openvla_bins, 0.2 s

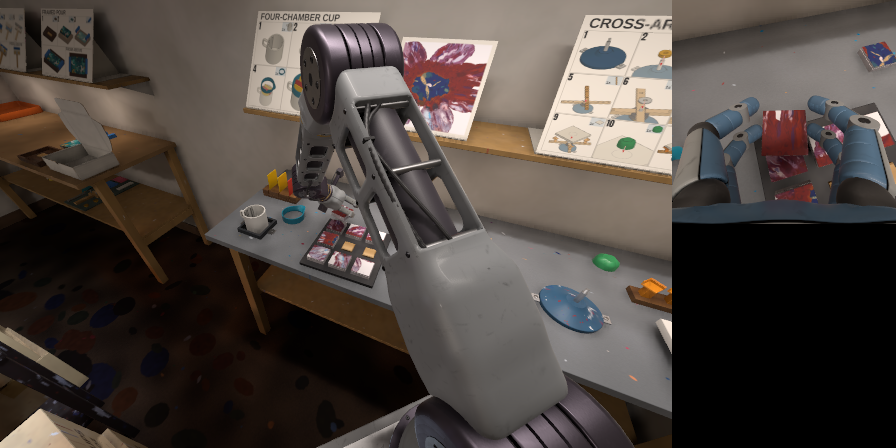R 29 -62 914, 43 21 88, 79 38 -47, 53, tips 18 -35 147, 18 34 146, -18 35 147, -18 -35 147. Base. Head -20 40. Camera 625, 0 -77 -64

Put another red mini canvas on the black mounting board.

143 145 109 132 169 162 108 128 128 128 128 128 128 128 128 128 128 128 128 128 128 128 128 128
